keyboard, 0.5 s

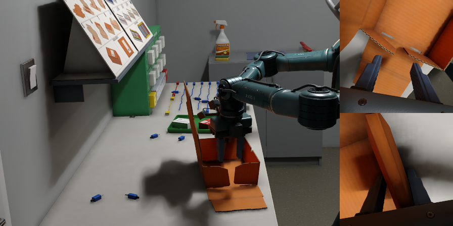R 134 652 1705, -19 98 -1, 6 2 100, 35. L 143 555 1460, -4 99 12, 95 0 30, 48. Base. Camera 667, -2 28 96, 100 6 0

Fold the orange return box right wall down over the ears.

R> x1 L> d1 f30 w17 i1 e12 j1 x3
